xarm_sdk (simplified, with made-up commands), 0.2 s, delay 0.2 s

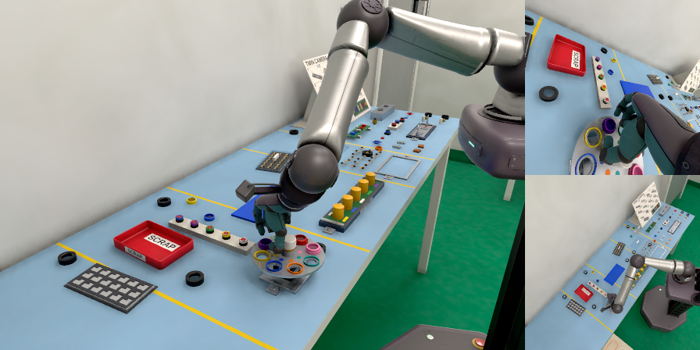R 546 271 59, 6 0 -100, 56 -83 3, 26, tips 17 17 106, 17 73 108, 6 43 73, -10 41 63, -21 39 58. Base. Camera 420 962 517, 18 -90 -41, -98 -19 0
arm.set_servo_cartesian([546.5, 270.7, 59.1, 178.0, -2.6, 34.1])
arm.set_gripper_position(229)
arm.move_thumb(17.1, 17.1, 106.5)
arm.move_index(16.6, 72.5, 107.6)
arm.move_middle(6.3, 43.5, 73.3)
arm.move_ring(-9.7, 41.2, 62.9)
arm.move_little(-21.1, 38.6, 57.8)
base.move(0.0, 0.0, 0.0)

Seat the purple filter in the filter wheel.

arm.set_servo_cartesian([560.8, 257.7, 112.9, 177.9, -2.7, 39.7])
arm.set_gripper_position(207)
arm.move_thumb(16.1, 19.8, 106.2)
arm.move_index(16.5, 72.1, 107.6)
arm.move_middle(6.3, 43.5, 74.3)
arm.move_ring(-9.7, 41.2, 64.9)
arm.move_little(-21.1, 38.6, 58.8)
